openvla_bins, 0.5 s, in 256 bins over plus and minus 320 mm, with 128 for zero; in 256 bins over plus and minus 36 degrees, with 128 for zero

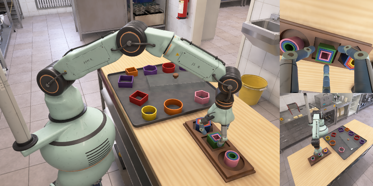R 298 166 903, 0 83 56, -6 -55 83, 70, tips 0 -43 146, 37 22 146, -37 21 146. Base. Camera 705, -1 -83 -56

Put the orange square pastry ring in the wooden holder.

107 102 151 128 127 128 142 128 127 128 129 128 128 127 129 128 128 128 128
